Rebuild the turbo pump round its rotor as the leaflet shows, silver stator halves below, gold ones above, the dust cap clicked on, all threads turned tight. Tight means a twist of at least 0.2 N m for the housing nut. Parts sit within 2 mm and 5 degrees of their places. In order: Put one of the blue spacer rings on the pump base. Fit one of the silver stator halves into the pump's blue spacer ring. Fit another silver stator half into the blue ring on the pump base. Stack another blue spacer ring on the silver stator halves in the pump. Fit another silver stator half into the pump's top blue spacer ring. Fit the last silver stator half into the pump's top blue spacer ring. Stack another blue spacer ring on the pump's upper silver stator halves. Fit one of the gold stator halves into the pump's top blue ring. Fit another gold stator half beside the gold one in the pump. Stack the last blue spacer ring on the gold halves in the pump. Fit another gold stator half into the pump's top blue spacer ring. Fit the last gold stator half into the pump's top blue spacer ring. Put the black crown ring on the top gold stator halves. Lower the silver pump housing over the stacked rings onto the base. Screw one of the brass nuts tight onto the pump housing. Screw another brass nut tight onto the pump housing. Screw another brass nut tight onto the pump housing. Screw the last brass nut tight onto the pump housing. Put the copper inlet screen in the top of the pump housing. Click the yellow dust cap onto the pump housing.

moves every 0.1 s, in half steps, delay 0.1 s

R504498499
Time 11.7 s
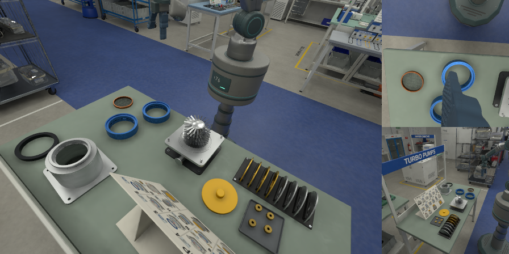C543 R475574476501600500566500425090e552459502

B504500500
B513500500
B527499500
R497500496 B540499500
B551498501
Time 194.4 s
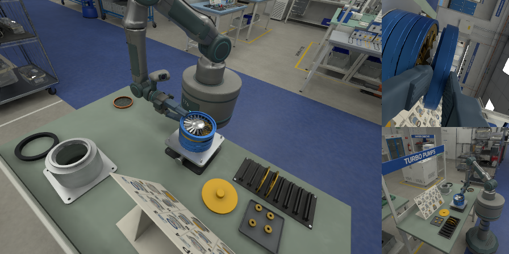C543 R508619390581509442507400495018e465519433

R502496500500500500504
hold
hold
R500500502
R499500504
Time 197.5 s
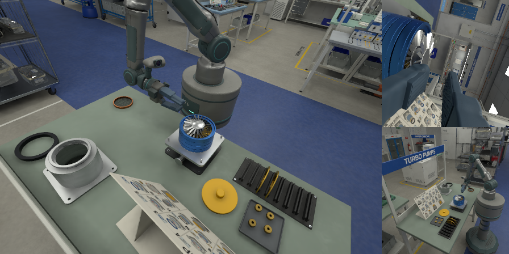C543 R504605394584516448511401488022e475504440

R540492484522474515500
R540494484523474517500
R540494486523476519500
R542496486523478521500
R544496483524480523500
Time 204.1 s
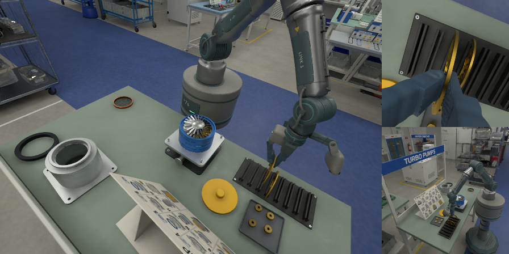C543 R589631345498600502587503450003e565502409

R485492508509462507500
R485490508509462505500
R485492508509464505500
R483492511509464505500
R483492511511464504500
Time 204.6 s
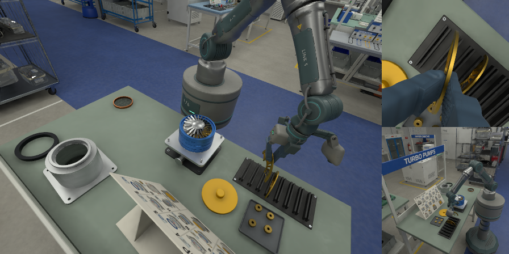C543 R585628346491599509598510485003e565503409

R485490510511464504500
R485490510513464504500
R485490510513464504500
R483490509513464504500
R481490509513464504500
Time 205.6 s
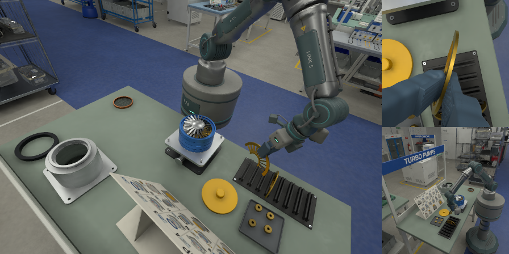C543 R576625350475595521586511551003e565505407

R479488511517466504500
R479490511518466501500
R479488511518466501500
R479488511520466501500
R479488511521468503500
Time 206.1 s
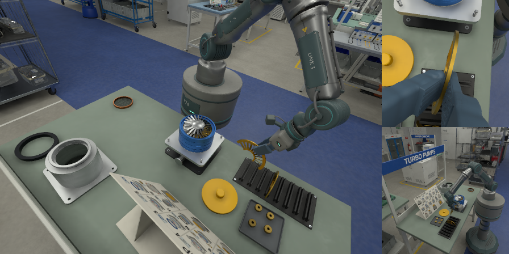C543 R571622352467591527566502575003e565506406

R479490511521468503500
R479488511520468501500
R479488511522468501500
R479488511522470501500
R479488511524470500500
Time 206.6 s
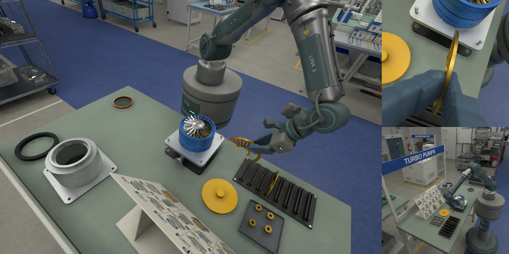C543 R565620354458585533542486590003e566507404

R479488511524470500500
R479488511524470500500
R479488511526472498500
R479486511526472498500
R479488511528474498500
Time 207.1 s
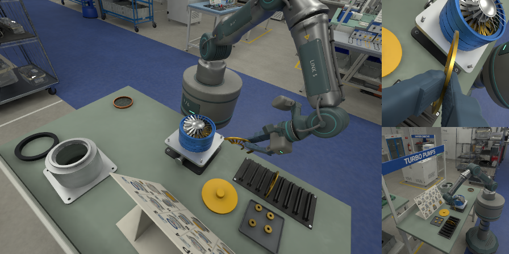C543 R560618357450577539517465592003e566509403

R481488511528474500500
R483490509528474500500
R483488509528474498500
R483488511528474498500
R481488511528474498500
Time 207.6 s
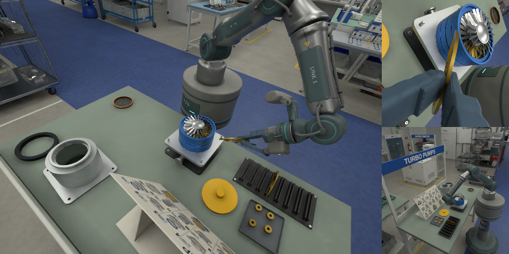C543 R556616358443569544497445583003e567512401

R483490511530476498500
R483488509530478498500
R485488508532478497500
R483488511532478497500
R483490511532480497500
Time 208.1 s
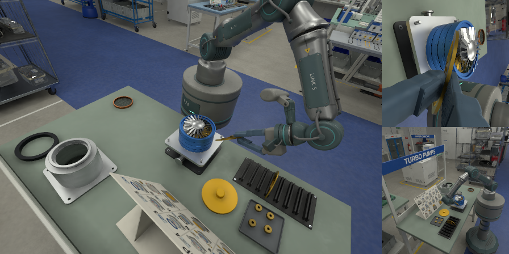C543 R551613360434557549478423560003e568516398

R483488511532482497500
R485490508534482495500
R483492511534484495500
R481498511530486496500
R480516513518490499500
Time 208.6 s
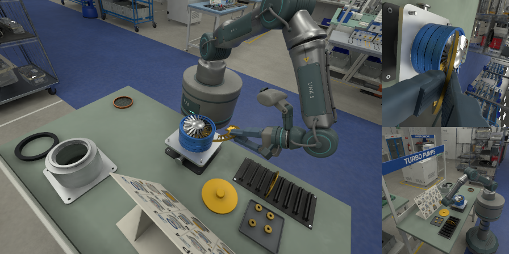C543 R547611362429546553466411531003e568520395

R482528515508494501500
R488524514
hold
hold
hold
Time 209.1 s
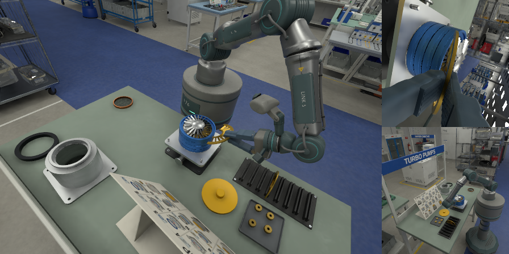C543 R544616364427542553465409524003e569522394

R489504510502500502500
R478512515503500506500
R476514518505500509500
R484510515508500511500
R490506512510500513500
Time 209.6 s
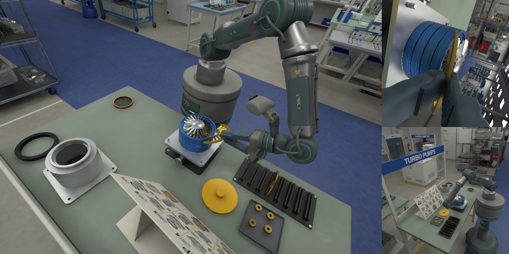C543 R540618366425538555469407521003e568524392

R489504510508500513500
R489504510508500513500
R490502512508500511500
R486502514507500509500
R482498517
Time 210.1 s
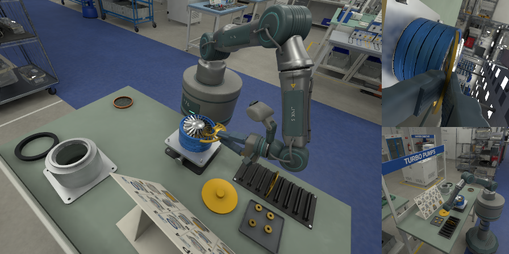C543 R537620368422525557479403514003e569530389

R486498512
hold
R499496504500500502500
hold
R499496504500500502518
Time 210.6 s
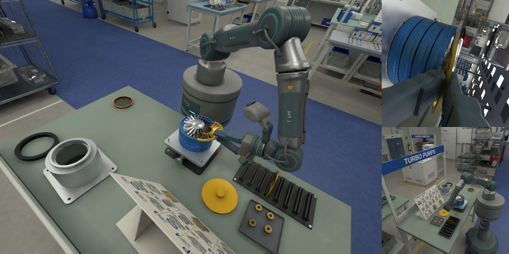C543 R535620370421524557480403513003e568530389

hold
hold
hold
hold
hold
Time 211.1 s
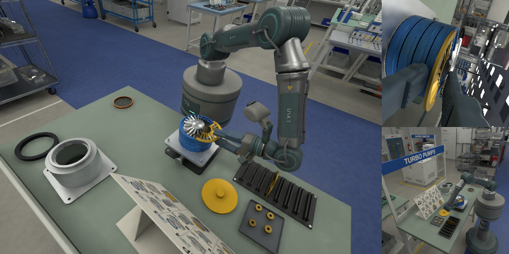C543 R535620370421523557481403513024e568530389

R504498501500500498500
R517494491497500494500
R531492479493500491500
R537502474490500487500
R531514479490500487500
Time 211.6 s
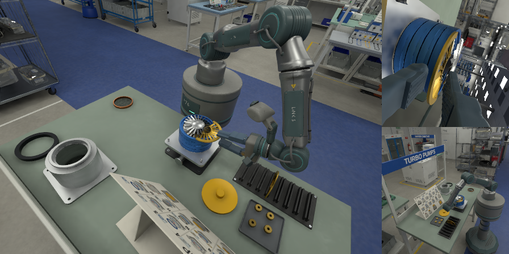C543 R539620367422528557477404516024e569529389

R517516491492500489500
R504514501495500493500
R491506509
R482500515498500498500
R479498519
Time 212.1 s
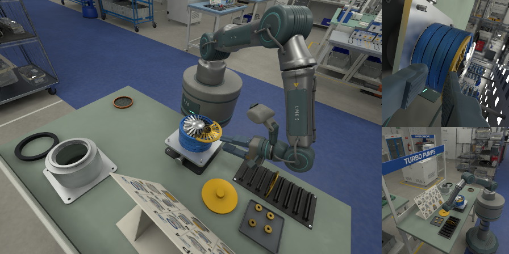C543 R541623366425536555470407520024e569528390

R477498522
R479498519
R478496517
R482496515
R488498512
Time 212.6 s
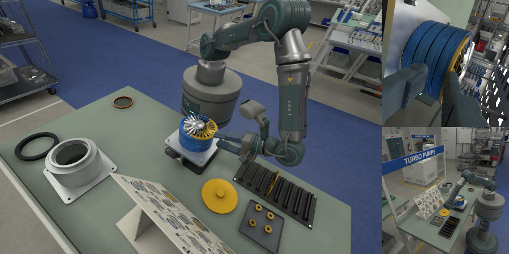C543 R535623370425537555470407521024e566525391

R493498509
R495498509
hold
R497498507
R497498505
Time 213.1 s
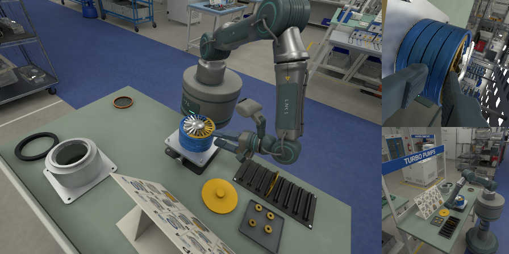C543 R534623371425536555470407521024e566524391

hold
R498496500496502499500
R496496499494504499500
R493494497492504499500
R493496497490502499500
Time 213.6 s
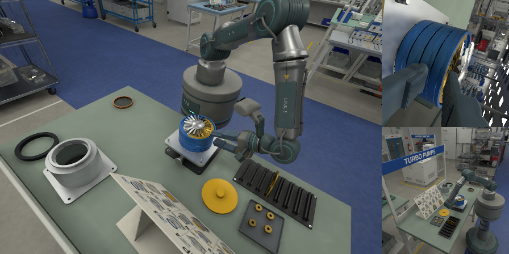C543 R533623370426539555470408524024e564523392

R495496497490502499500
R493496497492504499500
R493496495492504499500
R493496495490504499500
R495494497490502499500
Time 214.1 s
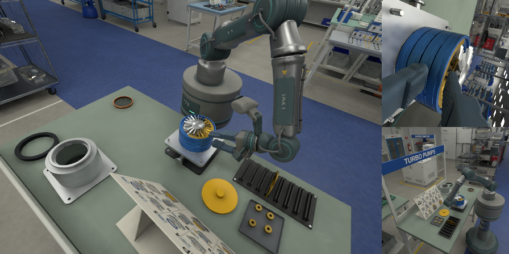C543 R531623369428543554470410532024e563521392

R496494499492502499500
R492498503494502501500
R489504506496502501500
R491508507
R495510507
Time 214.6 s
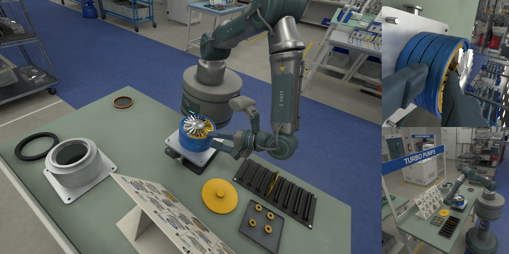C543 R529623369429546553471412537024e561519393

R499506504
R500502500
R502500500
R502500498
R502500500
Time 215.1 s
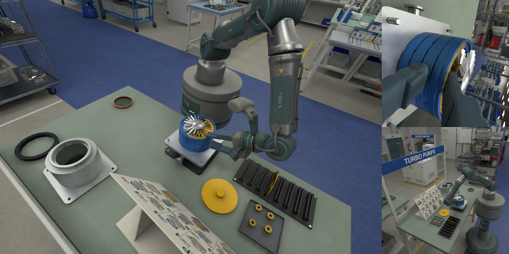C543 R529624368429546553471412537024e561520392

hold
hold
R506490499
R515476494
R530454481
R543438473498500498500
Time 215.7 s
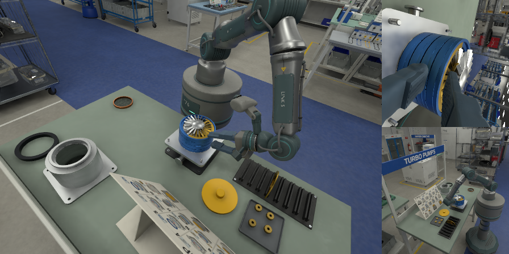C543 R532620366429546553471412537024e562519393

R554440470495498491500
R558456471489496483500
R561486473486496476500
R565510474483496470500
R569524472481496468500
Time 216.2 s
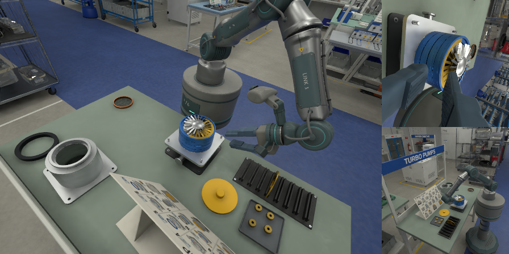C543 R545612359434559547459420543024e565514398

R574526471481494466497
R578528468481494466500
R580530468481494466496
R584530465481494466500
R590530464479494467500
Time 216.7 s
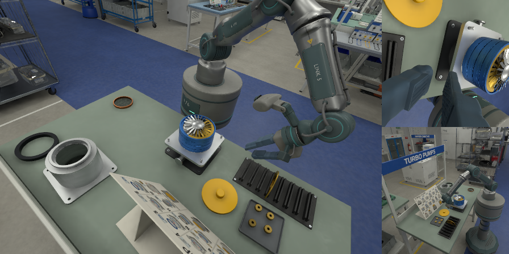C543 R565620350452582533437442552018e568512401

R594532464479496467500
R596532463479496467496
R595532461481496464500
R595530461479498465500
R591530462479500467500
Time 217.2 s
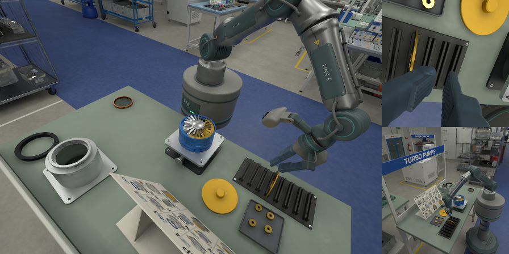C543 R591630339480597514421476557014e572513402

R588528465479500469500
R573522473484498472500
R552514480487500480500
R525506492492500489500
R508502499
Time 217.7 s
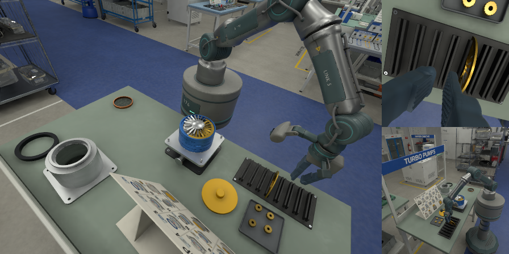C543 R607635332499600501419498558014e574515402

R500500502500500498500
hold
hold
R482506517
R464518528
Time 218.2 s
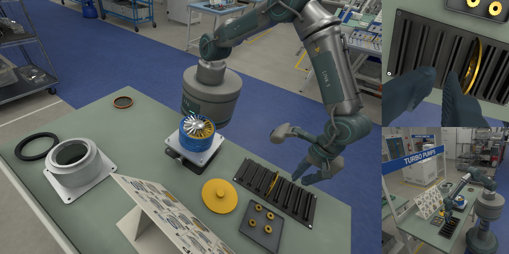C543 R607635332500600501419499558014e574515401

R445530539
R445536539
R460544530
R482546515
R499542504
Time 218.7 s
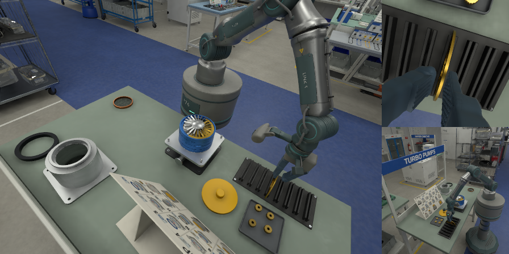C543 R596646339500600501419499558014e570513401

R504530501
R504514501
R502502502
hold
R500498502500500500486
hold
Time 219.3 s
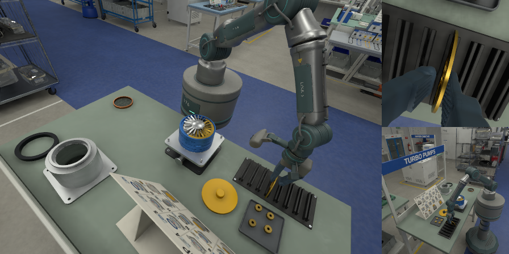C543 R596650339500600501419499558014e571516399

hold
hold
hold
hold
R501474504
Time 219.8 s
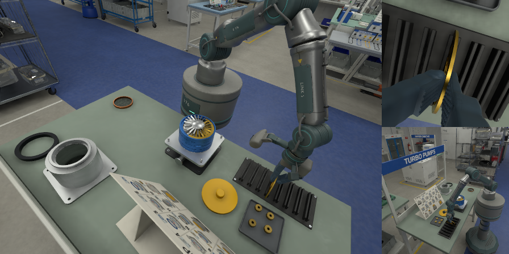C543 R596651339500600501419499558003e571516399

R501448504
R499418504
R495404507500504500500
R482400513504514497500
R467406523507524493500
